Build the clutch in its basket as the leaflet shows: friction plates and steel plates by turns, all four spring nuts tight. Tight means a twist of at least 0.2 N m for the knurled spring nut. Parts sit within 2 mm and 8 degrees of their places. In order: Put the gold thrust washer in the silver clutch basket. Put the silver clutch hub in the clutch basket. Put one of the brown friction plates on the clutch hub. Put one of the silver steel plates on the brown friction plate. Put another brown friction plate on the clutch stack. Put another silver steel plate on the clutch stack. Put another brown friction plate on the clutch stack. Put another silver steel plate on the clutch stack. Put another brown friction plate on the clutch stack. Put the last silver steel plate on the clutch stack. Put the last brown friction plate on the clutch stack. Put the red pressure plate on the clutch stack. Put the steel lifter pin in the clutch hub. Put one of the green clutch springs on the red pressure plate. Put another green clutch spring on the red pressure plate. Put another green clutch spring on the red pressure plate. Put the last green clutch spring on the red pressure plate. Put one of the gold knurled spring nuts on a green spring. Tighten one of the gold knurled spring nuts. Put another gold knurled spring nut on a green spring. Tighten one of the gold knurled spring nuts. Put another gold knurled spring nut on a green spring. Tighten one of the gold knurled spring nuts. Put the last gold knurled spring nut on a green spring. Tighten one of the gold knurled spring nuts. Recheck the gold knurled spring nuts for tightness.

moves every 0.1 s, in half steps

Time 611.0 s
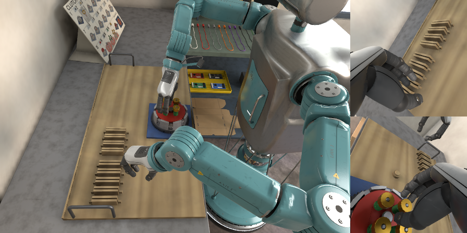C546 R505648403500600500464500407027t514524624i523566625m506567625e525592496 L490644332500600499592499460025t515473624i524433625m506433625e576604291

Rt498503499
R497500503t497502499
Rt500501500i500496500m501496500
Rt500499501i500495500m501495500
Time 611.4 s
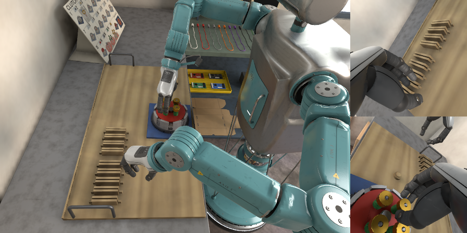C546 R505648403500600500466500406022t515528624i524565625m506565625e525592497 L490644332500600499592499460025t515473624i524433625m506433625e576604291

Rt500498501i500495500m500495500
Ri500495500m500499500
Rt500508498i500496499m499496498
Rt501521494i499492497m499491496
Rt503531488i498486494m499486493
Rt502526490i498487495m500487494
